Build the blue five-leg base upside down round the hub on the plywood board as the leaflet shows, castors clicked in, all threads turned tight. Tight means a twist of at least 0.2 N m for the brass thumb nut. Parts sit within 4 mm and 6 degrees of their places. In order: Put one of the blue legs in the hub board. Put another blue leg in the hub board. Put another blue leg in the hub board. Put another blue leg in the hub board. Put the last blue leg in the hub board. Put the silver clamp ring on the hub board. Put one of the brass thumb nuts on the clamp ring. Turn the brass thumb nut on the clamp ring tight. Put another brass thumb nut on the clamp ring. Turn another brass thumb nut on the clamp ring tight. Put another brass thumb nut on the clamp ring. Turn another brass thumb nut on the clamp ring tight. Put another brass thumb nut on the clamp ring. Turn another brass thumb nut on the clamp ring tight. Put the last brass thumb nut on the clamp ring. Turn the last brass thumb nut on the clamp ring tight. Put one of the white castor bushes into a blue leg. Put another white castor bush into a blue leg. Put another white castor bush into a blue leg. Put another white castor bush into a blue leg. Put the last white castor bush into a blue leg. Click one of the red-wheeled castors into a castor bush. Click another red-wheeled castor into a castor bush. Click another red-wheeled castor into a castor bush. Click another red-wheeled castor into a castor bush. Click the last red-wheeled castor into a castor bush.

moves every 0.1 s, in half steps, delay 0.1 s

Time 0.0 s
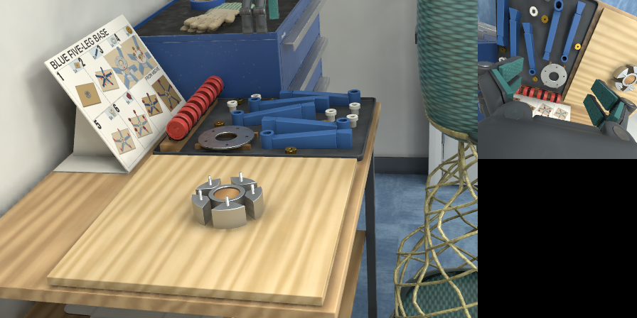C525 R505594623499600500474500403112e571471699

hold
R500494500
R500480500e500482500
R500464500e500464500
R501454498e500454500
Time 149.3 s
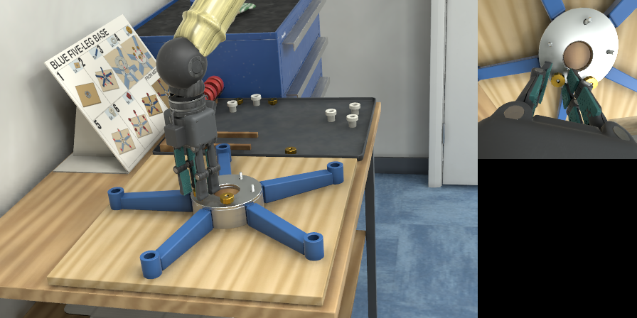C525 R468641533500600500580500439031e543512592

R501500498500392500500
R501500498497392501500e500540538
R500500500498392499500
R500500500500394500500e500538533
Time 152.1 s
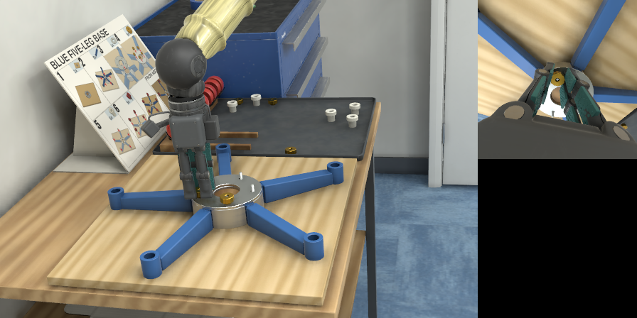C525 R468641532500600499523501597023e543532611

R501500503503608499500
R500500504503606499500e501468477
R500500504503606499500
R500500504503606499500e499466471
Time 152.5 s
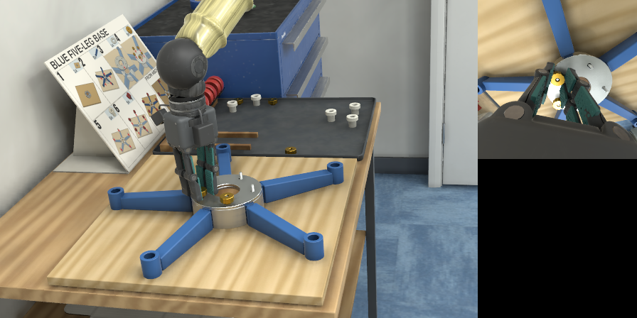C525 R468641532500600499585501552023e543526606

R500500504503606499500
R501498506504606498500e500464467
R501498506502606497500
R501498506501606498500
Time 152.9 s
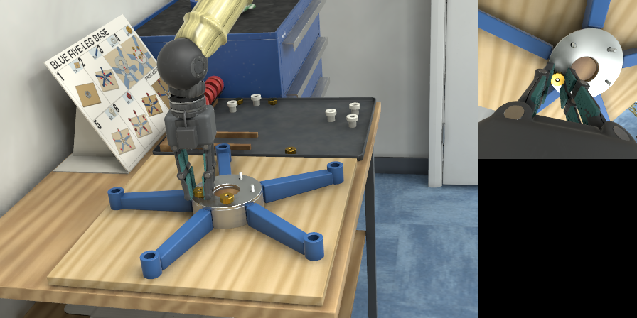C525 R468641532499600499597500477023e543519600

R501498506503606499500e501460453
R501498506504608498500
R501498506504608498500e501460446
R501498506503606499500
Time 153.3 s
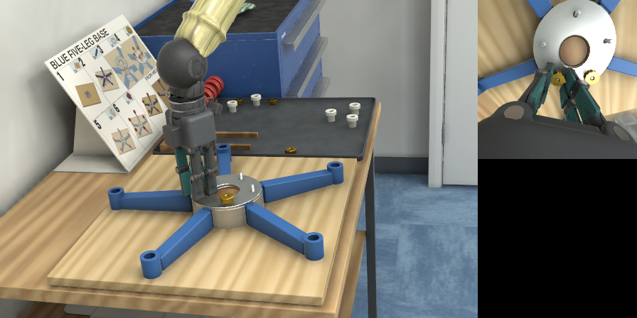C525 R468642532500600499552499415023e543511591

R501498506503606499500e502462440
R501498506503606499500
R501498506503606499500e503464431
R501498506504606498500
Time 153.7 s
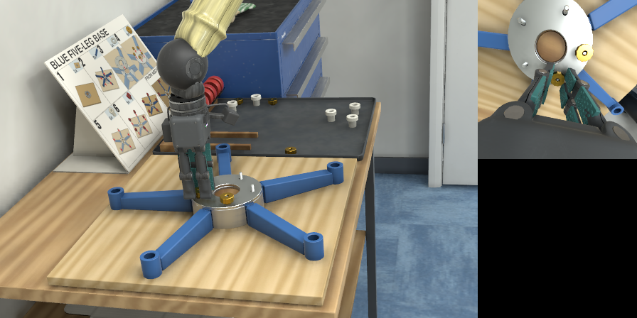C525 R468642532499600499477499403023e543503579

R500496507504606498500e504470427
R498496506503606499500
R498496506504606500500e505476425
R498496506504606500500
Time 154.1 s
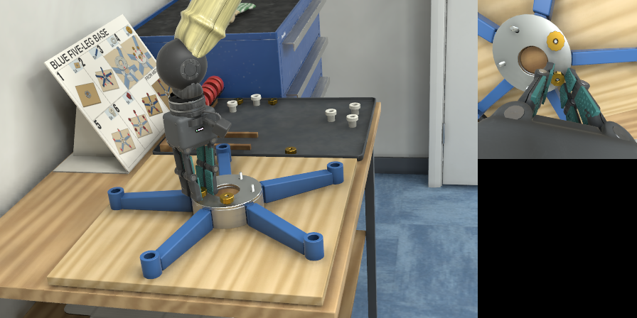C525 R468642532500600499415499447023e544497565

R498496506503608499500
R498496506503600499500
R498496506504588500500e507492433
R498496506504574500500
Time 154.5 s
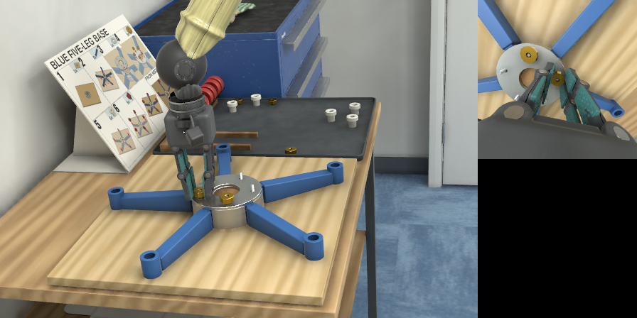C525 R468642532501600499402501519023e545494550

R497496508502560501500
R497494508502548501500
R497494508502542501500
R496494507503540499500
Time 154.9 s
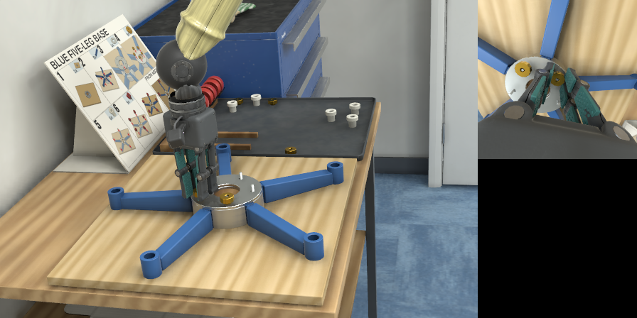C525 R468642532501600499418501558023e545493541

R496494507503538499500
R496494507503536502500
R497494508503536502500
R497494508503536502500
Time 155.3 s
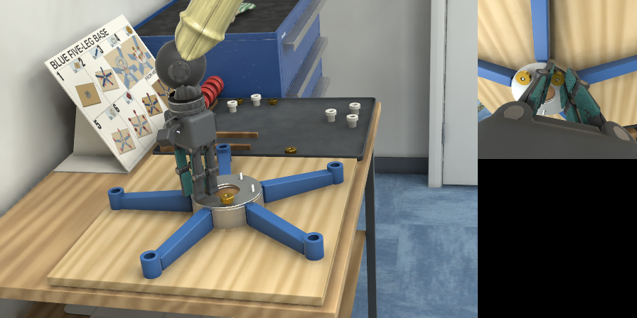C525 R468642532501600499437501578023e546494535

R496494507502536501500e504498479
R496494507502534501500e503500481
R497494508503534502500e506500475
R496494507503528502500e505500477
